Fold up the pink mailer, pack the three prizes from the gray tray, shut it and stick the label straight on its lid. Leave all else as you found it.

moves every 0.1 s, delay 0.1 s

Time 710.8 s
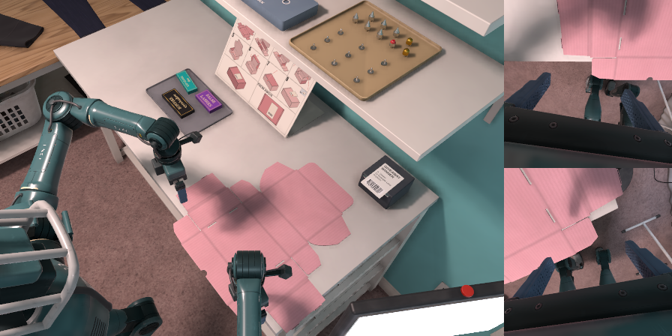C556 R500769331500600501543500410110e497726256 L450754407500600500543500410110e380711434

hold
B501502501
B502506505
B504512509
B506518514
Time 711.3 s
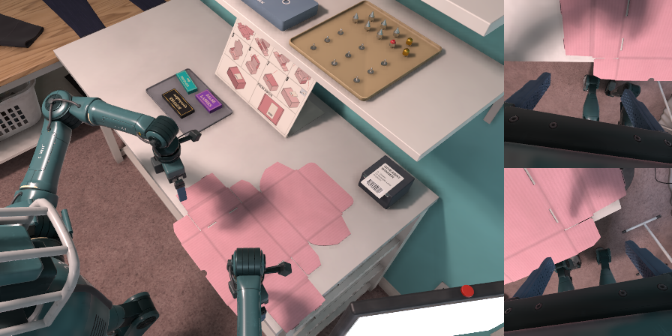C556 R500769335500600501545501411110e497726260 L448754410500600500545500411110e378711437

B508524518
B509528521
B510531523
B510533525
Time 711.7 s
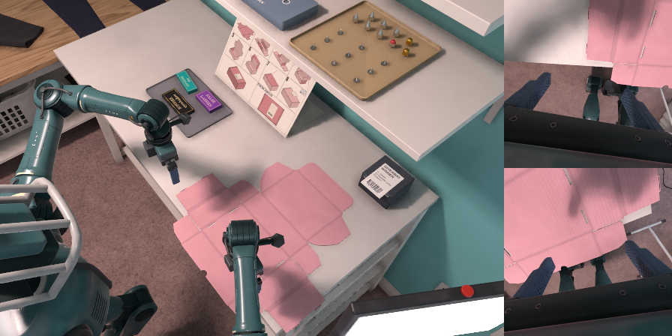C556 R496769355500600501550501413110e498726280 L439754426500600500550500413110e368711449

B511535526
B511535527
B510534526
B510532524
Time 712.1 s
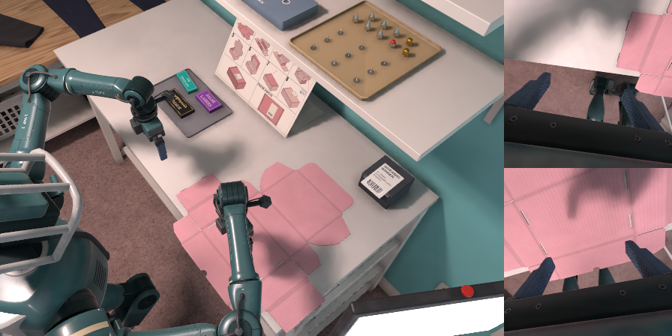C556 R489769380500600501557500418110e497726305 L427754446500600500557500418110e354711463

B509528521
B508524518
B506519515
B504514511
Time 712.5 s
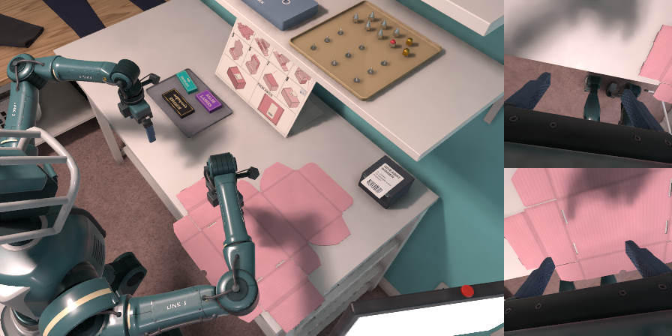C556 R482769397500600501562500421110e495726323 L417754460500600500562500421110e343711472

B503508506
hold
hold
hold
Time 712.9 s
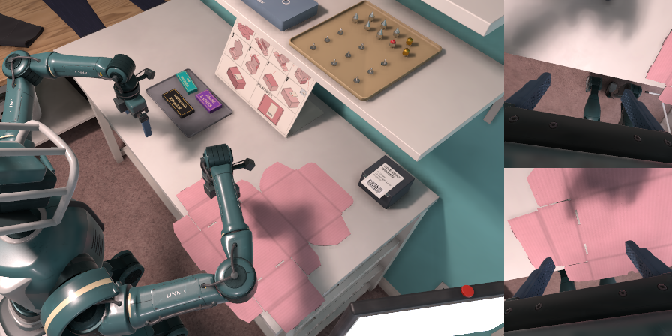C556 R481769400500600501562500422110e495726326 L415754462500600500562500422110e341711474

hold
hold
R500499500 L500498500
R500493500e500493500 L500493500e500493500
R500484500e500484500 L500484500e500484500
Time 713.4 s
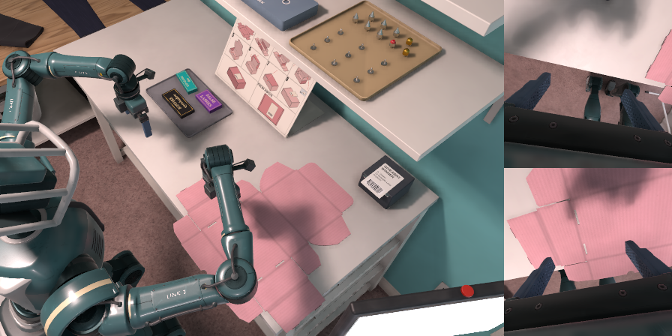C556 R481768400500600501562500422110e495725326 L415754462500600500562500422110e341710474

R500477500e500478500 L500478500e500479500
R500476500e500478500 L500476500e500478500
R500478500e500478500 L500478500e500478500
R500484500e500481500 L500483500e500480500
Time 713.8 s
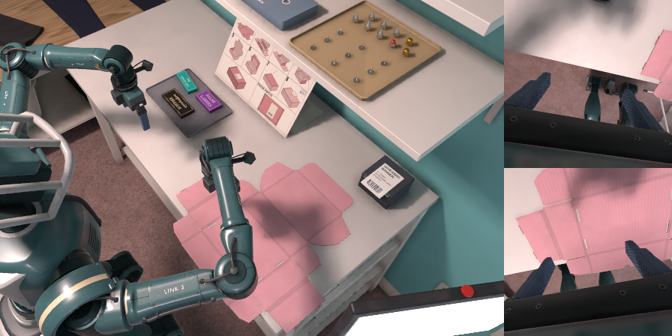C556 R481758400500600501562501422110e494715326 L415744463500600500562500422110e341700474

R500492500e500489500 L500492500e500488500
Le500497500
hold
hold
